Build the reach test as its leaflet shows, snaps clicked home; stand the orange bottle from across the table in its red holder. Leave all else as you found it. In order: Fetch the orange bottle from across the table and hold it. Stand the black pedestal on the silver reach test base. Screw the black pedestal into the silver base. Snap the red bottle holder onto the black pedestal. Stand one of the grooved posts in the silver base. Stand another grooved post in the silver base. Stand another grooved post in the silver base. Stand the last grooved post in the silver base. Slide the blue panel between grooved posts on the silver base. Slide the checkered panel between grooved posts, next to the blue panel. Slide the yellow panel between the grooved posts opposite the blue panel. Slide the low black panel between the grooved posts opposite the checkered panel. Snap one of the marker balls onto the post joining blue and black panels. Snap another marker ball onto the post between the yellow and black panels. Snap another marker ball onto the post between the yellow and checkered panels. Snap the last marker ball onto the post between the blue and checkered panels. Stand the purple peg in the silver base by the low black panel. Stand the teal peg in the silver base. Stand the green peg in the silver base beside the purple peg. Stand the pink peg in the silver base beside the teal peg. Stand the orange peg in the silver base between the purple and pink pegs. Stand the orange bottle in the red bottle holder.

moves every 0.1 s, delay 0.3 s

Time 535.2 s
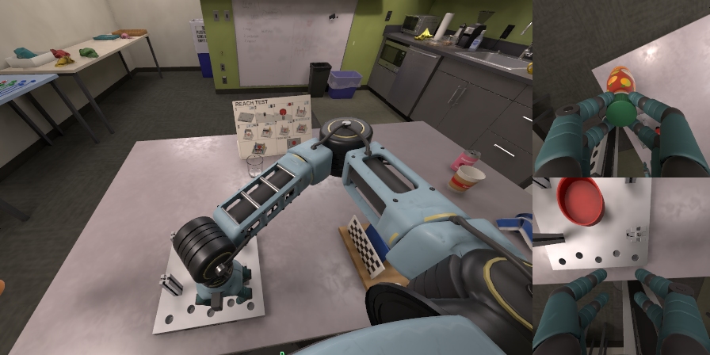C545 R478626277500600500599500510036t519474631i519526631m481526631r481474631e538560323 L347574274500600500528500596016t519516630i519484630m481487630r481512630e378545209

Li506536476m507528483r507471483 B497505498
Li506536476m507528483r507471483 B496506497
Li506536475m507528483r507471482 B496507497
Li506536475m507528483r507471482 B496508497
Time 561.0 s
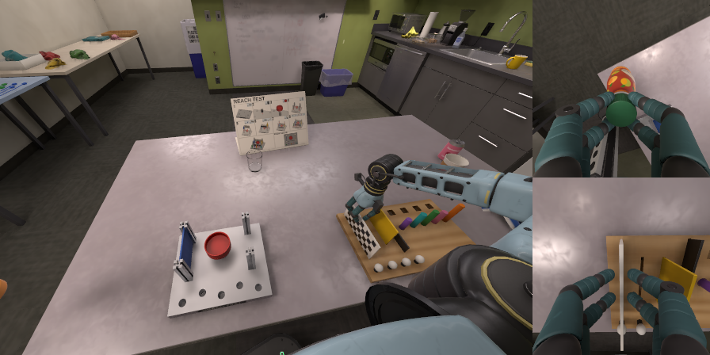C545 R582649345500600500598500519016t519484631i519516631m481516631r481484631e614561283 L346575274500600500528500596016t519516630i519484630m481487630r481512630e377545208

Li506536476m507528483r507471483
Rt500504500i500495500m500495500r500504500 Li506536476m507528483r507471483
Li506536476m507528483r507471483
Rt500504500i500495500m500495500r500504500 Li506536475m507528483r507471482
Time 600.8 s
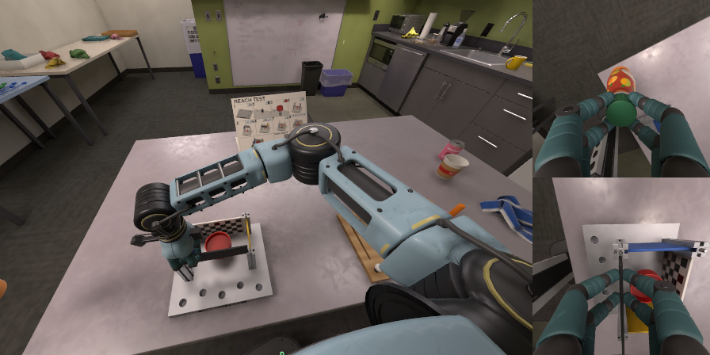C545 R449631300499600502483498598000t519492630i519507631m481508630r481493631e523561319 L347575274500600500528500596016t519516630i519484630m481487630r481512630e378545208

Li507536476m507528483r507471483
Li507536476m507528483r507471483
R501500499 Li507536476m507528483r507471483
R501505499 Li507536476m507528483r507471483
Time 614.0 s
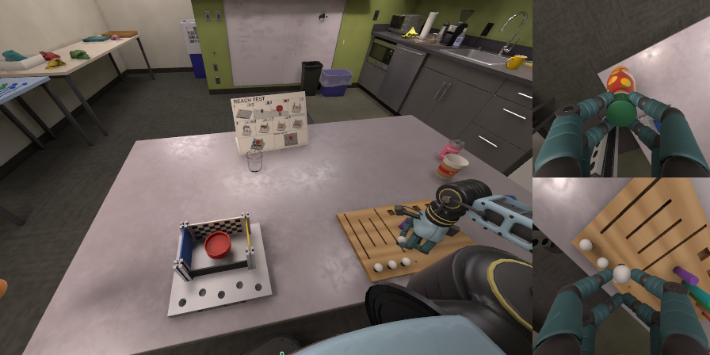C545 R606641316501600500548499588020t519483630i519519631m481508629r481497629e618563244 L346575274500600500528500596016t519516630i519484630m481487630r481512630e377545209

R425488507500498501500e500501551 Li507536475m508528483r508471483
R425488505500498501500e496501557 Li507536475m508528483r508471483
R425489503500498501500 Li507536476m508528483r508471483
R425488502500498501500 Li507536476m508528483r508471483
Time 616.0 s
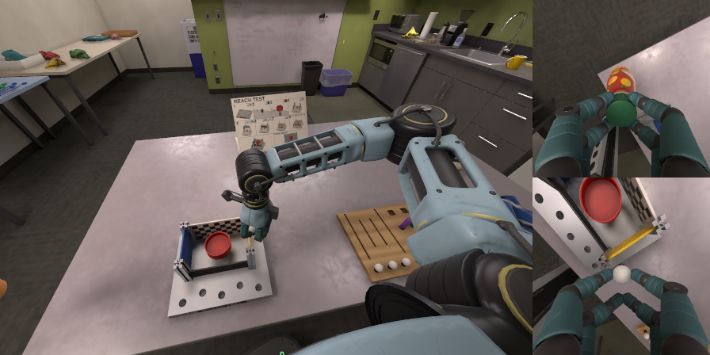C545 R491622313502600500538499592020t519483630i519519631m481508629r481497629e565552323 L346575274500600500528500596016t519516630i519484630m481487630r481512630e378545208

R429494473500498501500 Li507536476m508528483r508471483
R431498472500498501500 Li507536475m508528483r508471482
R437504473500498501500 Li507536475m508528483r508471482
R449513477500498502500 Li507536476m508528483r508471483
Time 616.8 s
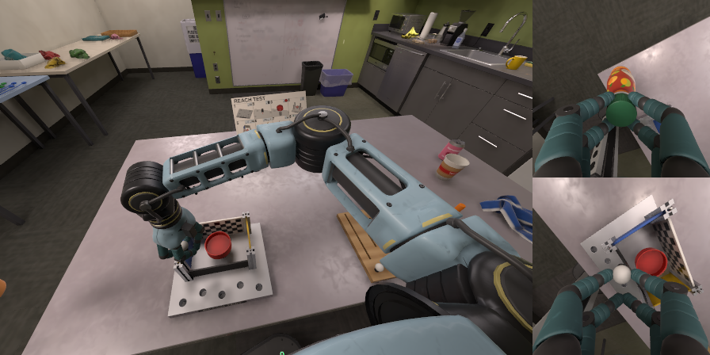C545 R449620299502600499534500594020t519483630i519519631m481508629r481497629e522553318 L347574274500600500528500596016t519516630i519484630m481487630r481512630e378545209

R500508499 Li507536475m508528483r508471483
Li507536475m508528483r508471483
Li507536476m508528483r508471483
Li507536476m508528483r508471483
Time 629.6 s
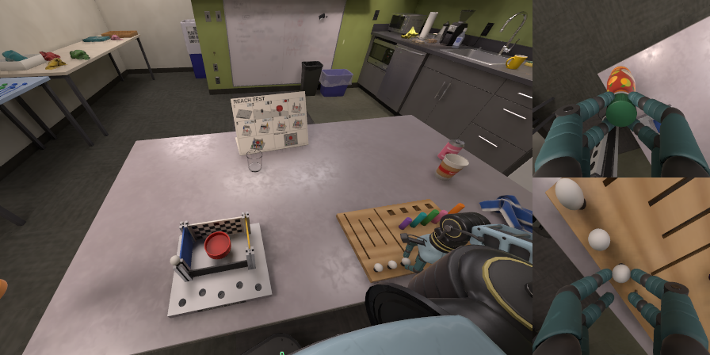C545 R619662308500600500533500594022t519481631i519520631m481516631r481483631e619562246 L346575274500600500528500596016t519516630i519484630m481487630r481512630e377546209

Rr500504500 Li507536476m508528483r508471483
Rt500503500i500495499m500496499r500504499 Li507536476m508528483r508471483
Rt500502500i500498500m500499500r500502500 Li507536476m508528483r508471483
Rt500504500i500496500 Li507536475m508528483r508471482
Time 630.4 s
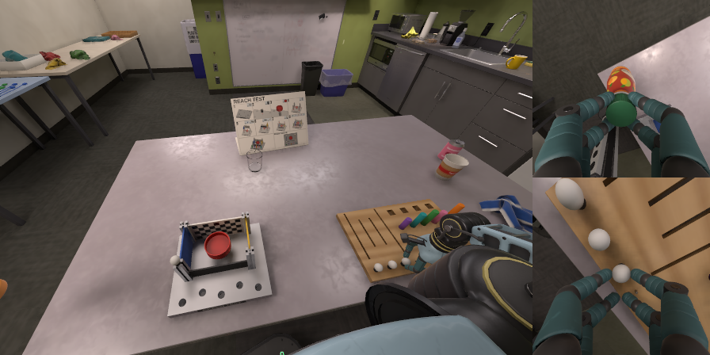C545 R619662308500600500533500594022t519481631i519520631m481509631r481490631e619562246 L346575274500600500528500596016t519516630i519484630m481487630r481512630e377546209

R501497500 Li507536475m508528483r508471483
R500489500 Li507536475m508528483r508471483
R496478501i500484494 Li507536476m508528483r508471483
R488468505500499500500e499491491 Li507536476m508528483r508471483
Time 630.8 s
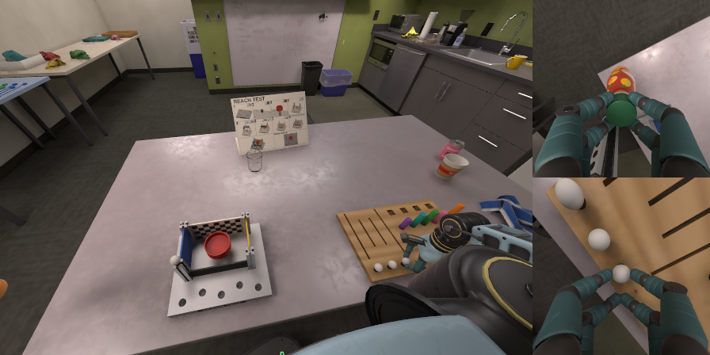C545 R619662308500600500533500594020t519483630i519518631m481505629r481493629e619562246 L346575274500600500528500596016t519516630i519484630m481487630r481512630e377546209

R477462511e500491495 Li507536476m508528483r508471483
R463461517500498500500e501495503 Li507536475m508528483r508471483
R451463522500498500500e503497513 Li507536475m508528483r508471482
R442466524500498500500e503501522 Li507536476m508528483r508471483
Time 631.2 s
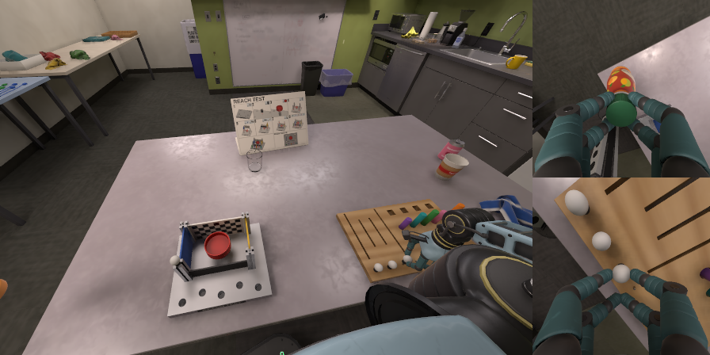C545 R617657308500600500533500594019t519483630i519518631m481505629r481493629e618560244 L346575274500600500528500596016t519516630i519484630m481487630r481512630e377546209

R437470524500498500500 Li507536476m508528483r508471483
R434474522500497500500 Li507536476m508528483r508471483
R432477520500497501500 Li507536476m508528483r508471483
R430479517500497501500e500505545 Li507536475m508528483r508471483
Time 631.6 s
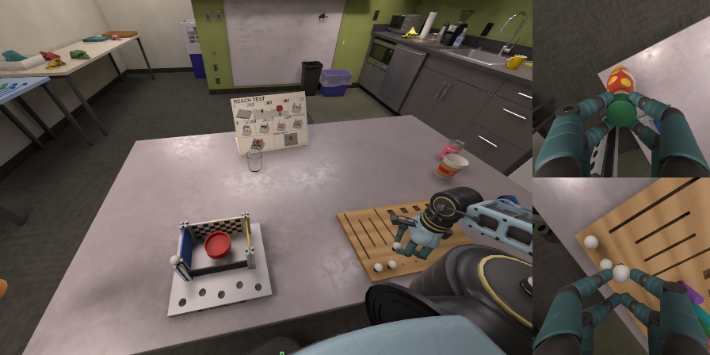C545 R602644316500600500531500595019t519483630i519518631m481505629r481493629e619559248 L346575274500600500528500596016t519516630i519484630m481487630r481512630e377546209

R429480514500497501500e497506550 Li507536475m508528483r508471483
R429480511e494505553 Li507536476m508528483r508471483
R428480507500497501500e490503556 Li507536476m508528483r508471483
R428481503500497501500e485502559 Li507536476m508528483r508471483
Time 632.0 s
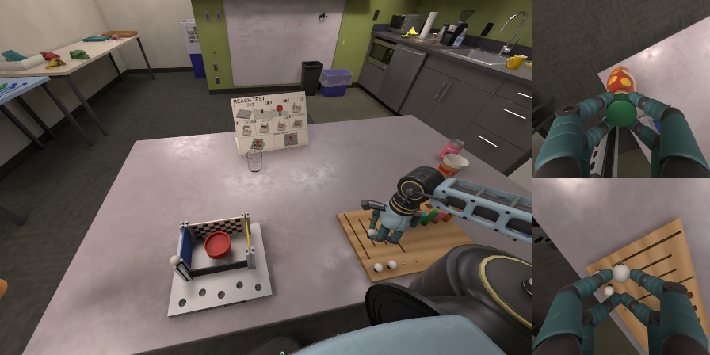C545 R583637321501600500529500596019t519483630i519518631m481505629r481493629e620559258 L346575274500600500528500596016t519516630i519484630m481487630r481512630e377546209

R428481500500497501500 Li507536475m508528483r508471482
R428481496500497501500 Li507536475m508528483r508471482
R428481493500497501500 Li507536476m508528483r508471483
R428481489500497501500 Li507536476m508528483r508471483
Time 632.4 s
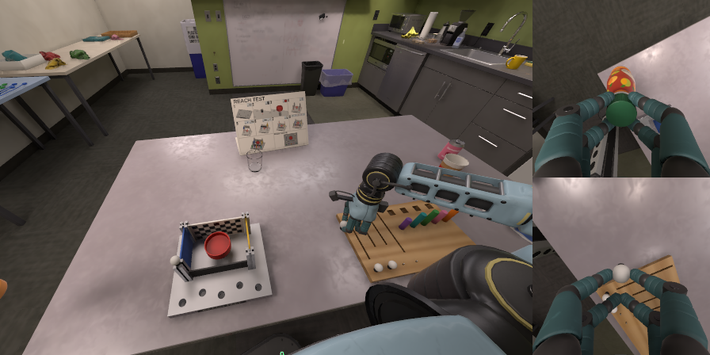C545 R561631324501600500526500597019t519483630i519518631m481505629r481493629e617561274 L346575274500600500528500596016t519516630i519484630m481487630r481512630e377546209

R428481485500497501500 Li507536476m508528483r508471483
R429482482500497501500 Li507536475m508528483r508471483
R429483478500497501500e444491554 Li507536475m508528483r508471483
R430485475500497501500e438490550 Li507536476m508528483r508471483
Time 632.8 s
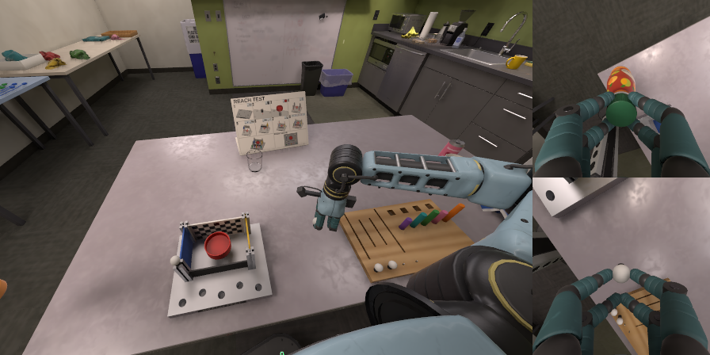C545 R536625323501600500523500597019t519483630i519518631m481505629r481493629e605559298 L346575274500600500528500596016t519516630i519484630m481487630r481512630e377546209

R432487473e434489544 Li507536476m508528483r508471483
R434493471500497501500 Li507536476m508528483r508471483
R440500471 Li507536476m508528483r508471483
R451512474 Li507536475m508528483r508471482
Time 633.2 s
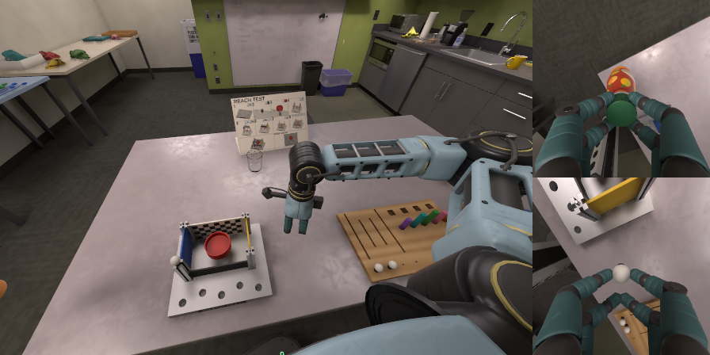C545 R517620317501600500520500598019t519483630i519518631m481505629r481493629e592557311 L346575274500600500528500596016t519516630i519484630m481487630r481512630e377546208

R466520480 Li507536475m508528483r508471482
R481522488500499502500 Li507536476m508528483r508471483
R493520494 Li507536476m508528483r508471483
R499514498 Li507536476m508528483r508471483
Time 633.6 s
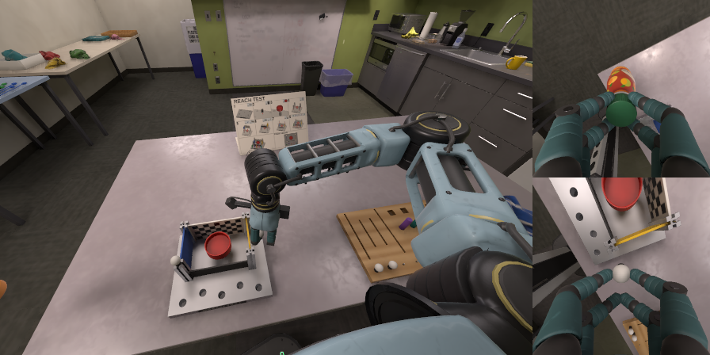C545 R496620308501600501517499598019t519483630i519518631m481505629r481493629e569556323 L346575274500600500528500596016t519516630i519484630m481487630r481512630e378546208

R501509499 Li507536475m508528483r508471483
Li507536475m508528483r508471483
Li507536476m508528483r508471483
Li507536476m508528483r508471483
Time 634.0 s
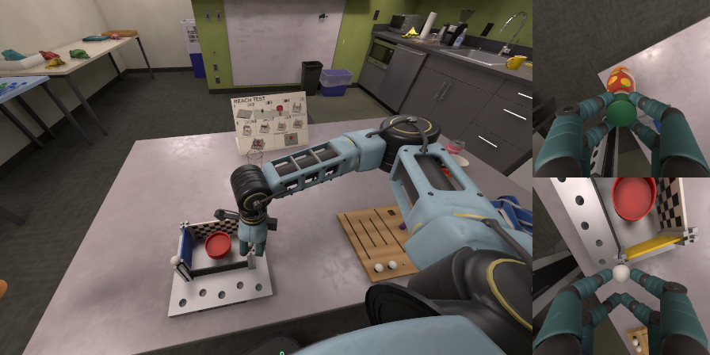C545 R493626306500600500517499599019t519483630i519518631m481505629r481493629e566559323 L346575274500600500528500596016t519516630i519484630m481487630r481512630e378546208

Li507536476m508528483r508471483
Li507536475m508528483r508471482
Li507536475m508528483r508471482
Li507536476m508528483r508471483
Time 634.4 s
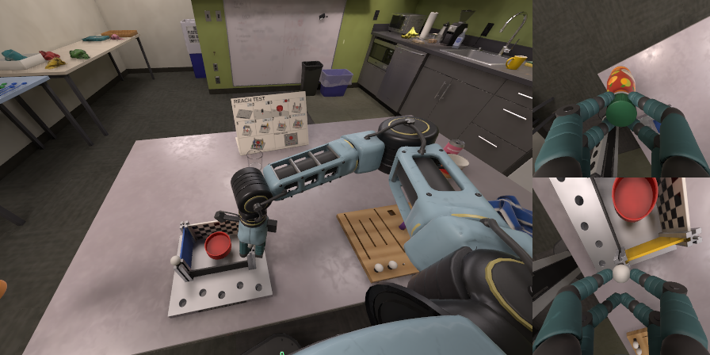C545 R492627306500600501517500599019t519483630i519518631m481505629r481493629e566559323 L346575274500600500528500596016t519516630i519484630m481487630r481512630e378546208

Li507536476m508528483r508471483
R502499500 Li507536476m508528483r508471483
Li507536476m508528483r508471483
R503499500 Li507536475m508528483r508471483
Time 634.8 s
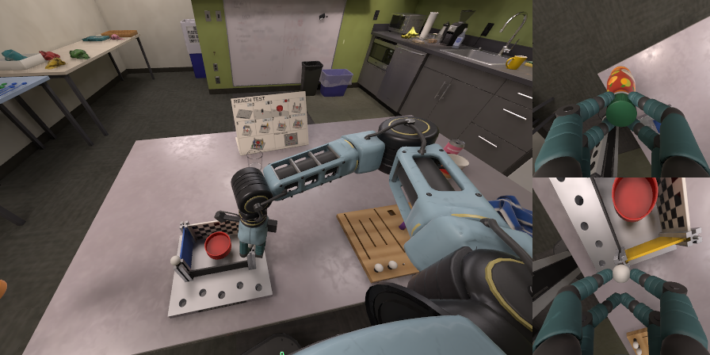C545 R492627306500600500517500599019t519483630i519518631m481505629r481493629e566559323 L346575274500600500528500596016t519516630i519484630m481487630r481512630e378546208

Li507536475m508528483r508471483
Li507536476m508528483r508471483
Li507536476m508528483r508471483
Li507536476m508528483r508471483
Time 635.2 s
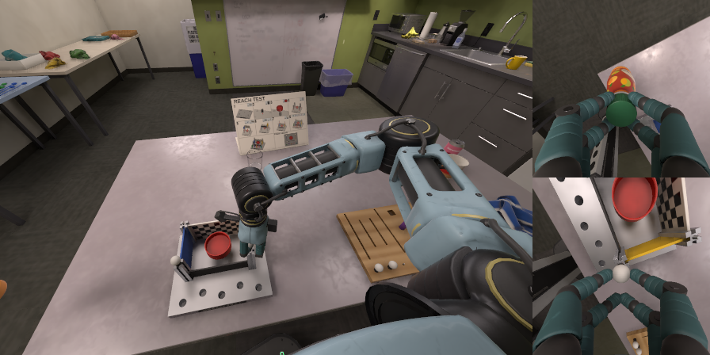C545 R493627306500600500517500599019t519483630i519518631m481505629r481493629e567559323 L346575274500600500528500596016t519516630i519484630m481487630r481512630e378546208

Li507536476m508528483r508471483
R501500500499500500500 Li507536475m508528483r508471482
R501501500 Li507536475m508528483r508471482
R501502500 Li507536476m508528483r508471483
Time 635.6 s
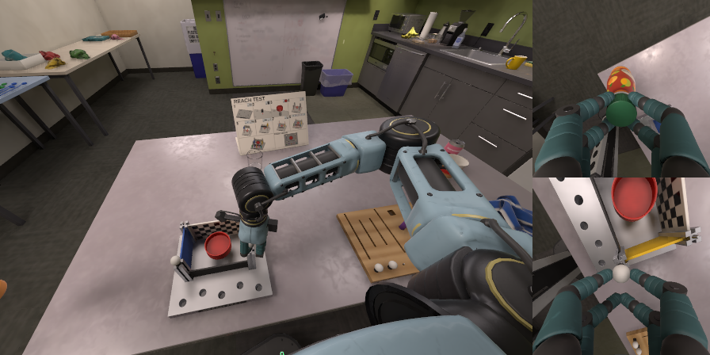C545 R493627306500600500517500599019t519483630i519518631m481505629r481493629e567559323 L346575274500600500528500596016t519516630i519484630m481487630r481512630e378546208

R501503500 Li507536476m508528483r508471483
R502505499t500508498 Li507536476m508528483r508471483
R502506499 Li507536475m508528483r508471483
R502507499 Li507536475m508528483r508471483
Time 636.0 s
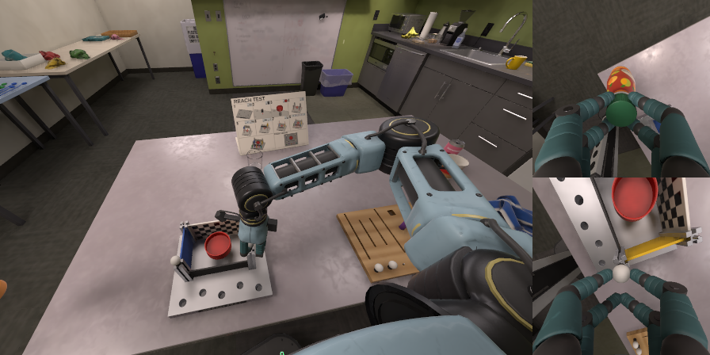C545 R492627306500600500517500599019t519483630i519518631m481505629r481493629e566560323 L346575274500600500528500596016t519516630i519484630m481487630r481512630e378546208

R502506499 Li507536476m508528483r508471483
R501506499 Li507536476m508528483r508471483
R501506499 Li507536476m508528483r508471483
R501505500 Li507536476m508528483r508471483
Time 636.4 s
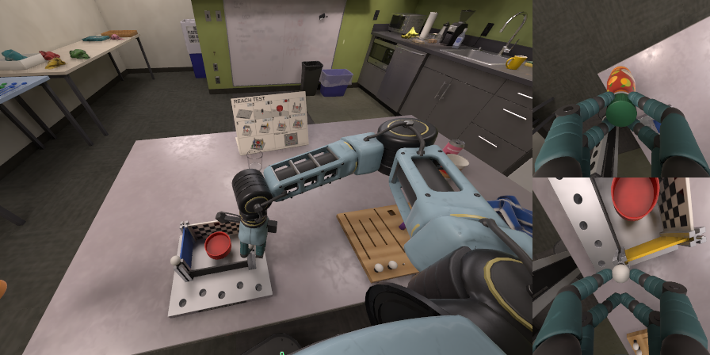C545 R492629306500600500517500599019t519482631i519517631m481505629r481493629e566560323 L346575274500600500528500596016t519516630i519484630m481487630r481512630e378546208

Li507536475m508528483r508471482
Li507536475m508528483r508471482
R502500499 Li507536476m508528483r508471483
Li507536476m508528483r508471483
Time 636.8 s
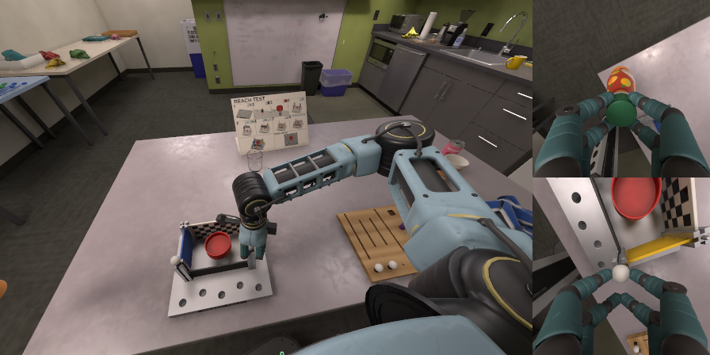C545 R492631306500600500517500599019t519482631i519517631m481505629r481493629e566561323 L346575274500600500528500596016t519516630i519484630m481487630r481512630e378546208

Li507536476m508528483r508471483
R502500499t500510496i500483492m500487493r500513493 Li507536475m508528483r508471483
R502502499t500517493i500473486m500478486r500522487 Li507536475m508528483r508471483
R502504499t500521490i500468482m500473481r500527482 Li507536476m508528483r508471483
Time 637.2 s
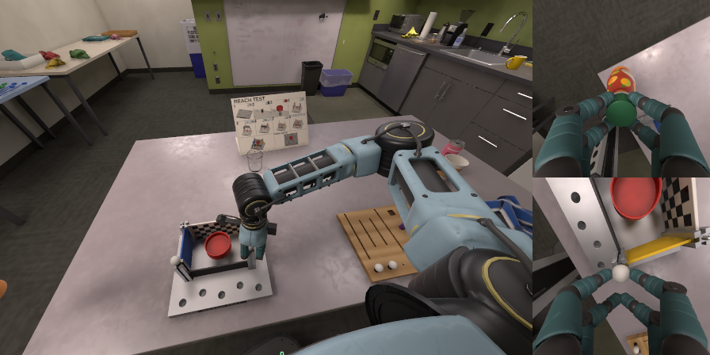C545 R492631306500600500517500599019t519482631i519517631m481505629r481493629e566561323 L346575274500600500528500596016t519516630i519484630m481487630r481512630e378546208

R502505499r500528482 Li507536476m508528483r508471483
R502506499i500468482 Li507536476m508528483r508471483
R502508499 Li507536476m508528483r508471483
R502509500 Li507536475m508528483r508471482
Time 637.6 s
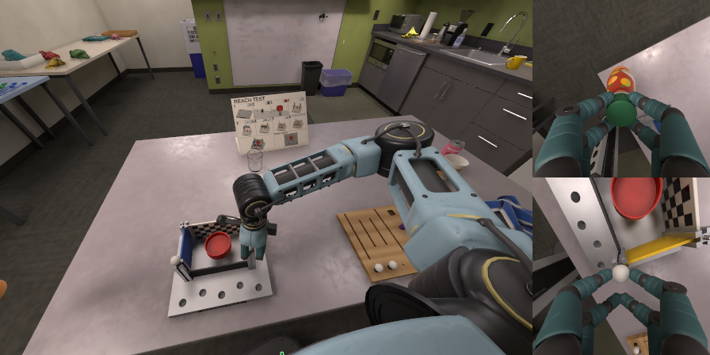C545 R492632306500600500517500599018t519483630i519517630m481504629r481494629e566562323 L346575274500600500528500596016t519516630i519484630m481487630r481512630e378546208

R502509500 Li507536475m508528483r508471482
Li507536476m508528483r508471483
Li507536476m508528483r508471483
Li507536476m508528483r508471483
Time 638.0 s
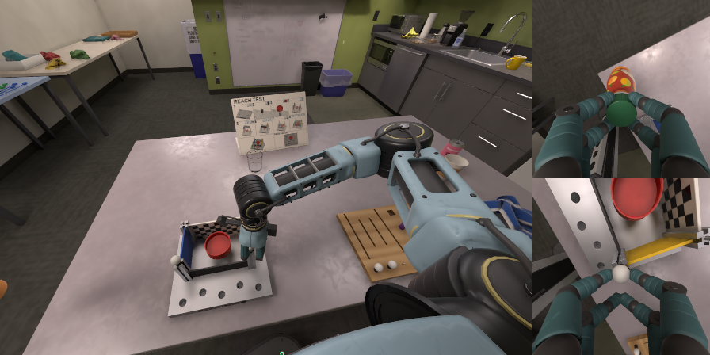C545 R492633307499600500517500599018t519483630i519517630m481504629r481494629e566562324 L346575274500600500528500596016t519516630i519484630m481487630r481512630e377546209

Li507536475m508528483r508471483
Li507536475m508528483r508471483
Rt500518493i500473487m500476485r500524485 Li507536476m508528483r508471483
Rt500508498i500488496m500490495r500511495 Li507536476m508528483r508471483
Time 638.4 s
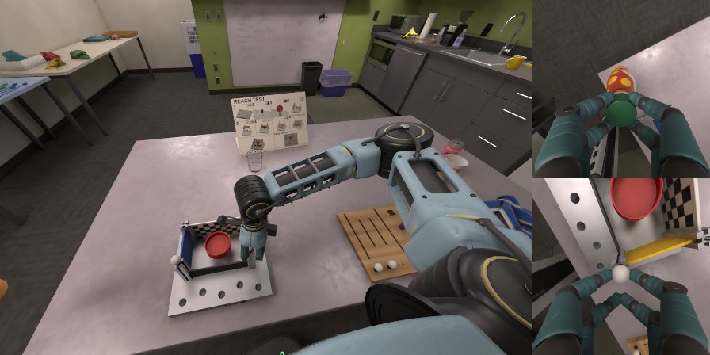C545 R492633307499600500517500599018t519483629i519517630m481504629r481494629e566562324 L346575274500600500528500596016t519516630i519484630m481487630r481512630e377546209

Rt500499500i500501500m500501500r500499500 Li507536476m508528483r508471483
R502506499t500497500i500502500m500503500r500497500 Li507536476m508528483r508471483
R502502500t500495500i500503500m500504500r500496500 Li507536475m508528483r508471482
R502492499t500491501i500508501m500515501r500486501 Li507536475m508528483r508471482
